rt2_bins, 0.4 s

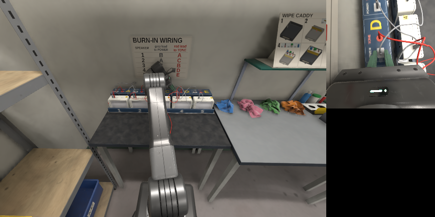R 797 -40 130, 2 -58 -82, -100 -3 -1, 20. Base. Head 3 38. Camera -81 5 622, 79 4 -62, 5 -100 0

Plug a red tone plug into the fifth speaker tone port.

0 127 141 147 131 128 128 210 128 128 128 128 128
